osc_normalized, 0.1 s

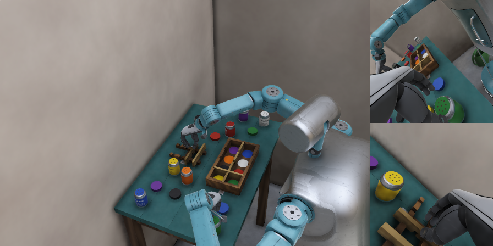R 677 -27 918, -1 0 -100, 99 16 -1, 16, tips 15 31 124, 21 62 126, 4 63 126. L 372 266 947, 0 0 -100, -26 97 0, 56, tips 15 -11 124, 21 -83 126, 4 -83 125. Base. Camera -55 914 2004, 49 -61 -62, -82 -57 -8

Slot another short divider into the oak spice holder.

[-0.001, 0.003, -0.026, 0.000, 0.000, 0.000, 0.66, 0.000, 0.000, 0.000, 0.000, 0.000, 0.000, 0.000, 0.000, 0.000, 0.000, 0.000, 0.000, 0.000, 0.000, 0.000, -0.18, 0.000, 0.000, 0.000, 0.000, 0.000, 0.000, 0.000, 0.000, 0.000, 0.000, 0.000, 0.000]
